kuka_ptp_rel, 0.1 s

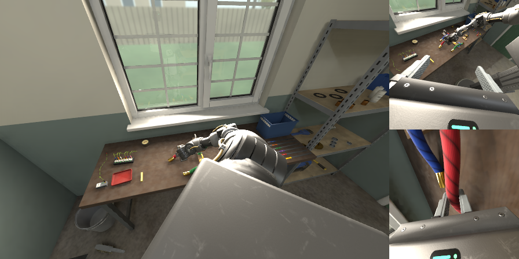R joints 20 57 -56 78 -12 -46 18, 493 -591 47, 46 -43 -78, -59 50 -63, 23. L joints 92 30 -74 85 -58 42 -118, 552 42 543, -23 -84 -49, -97 23 5, 110. Torso joints 889. Camera 90 -75 834, 36 -67 -64, -88 -48 0

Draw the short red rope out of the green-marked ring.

R: PTP_REL {A1 1.34, A2 -1.76, A3 2.05, A4 -2.17, A5 -3.71, A6 2.14, A7 1.83}
R: GRIP(0.0)
L: PTP_REL {A1 0.00, A2 -0.01, A3 0.02, A4 0.04, A5 0.01, A6 -0.04, A7 0.05}
